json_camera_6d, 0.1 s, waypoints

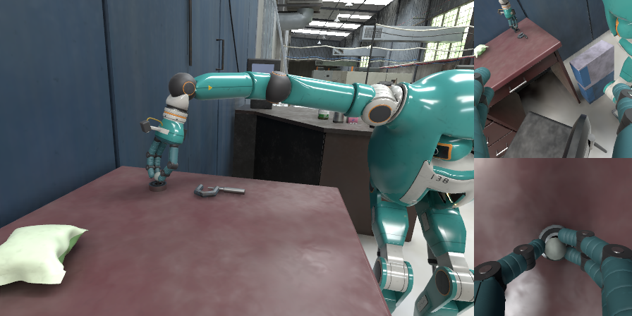R -206 43 745, -29 95 11, -70 -29 65, 16, tips 0 -17 145, 12 14 146, -12 19 147. L 721 -60 513, -83 22 52, 56 23 80, 126, tips 0 75 145, 12 -74 147, -12 -74 147. Camera 297, 4 -96 -28
{"right": {"position": [-0.206, 0.043, 0.745], "rotation": [-0.648, -0.116, -0.753, -0.703, -0.290, 0.649], "gripper": 0.016, "thumb": [0.000, -0.017, 0.145], "index": [0.012, 0.014, 0.146], "middle": [-0.012, 0.019, 0.147]}, "left": {"position": [0.721, -0.060, 0.513], "rotation": [-0.060, -0.948, 0.313, 0.559, 0.228, 0.798], "gripper": 0.126, "thumb": [0.000, 0.075, 0.145], "index": [0.012, -0.074, 0.147], "middle": [-0.012, -0.074, 0.147]}}

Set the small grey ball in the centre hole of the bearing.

{"right": {"position": [-0.209, 0.049, 0.745], "rotation": [-0.640, -0.122, -0.759, -0.708, -0.290, 0.644], "gripper": 0.001, "thumb": [0.000, -0.010, 0.143], "index": [0.012, 0.010, 0.145], "middle": [-0.012, 0.014, 0.145]}, "left": {"position": [0.721, -0.060, 0.513], "rotation": [-0.060, -0.948, 0.313, 0.559, 0.228, 0.797], "gripper": 0.126, "thumb": [0.000, 0.075, 0.145], "index": [0.012, -0.074, 0.147], "middle": [-0.012, -0.074, 0.147]}}
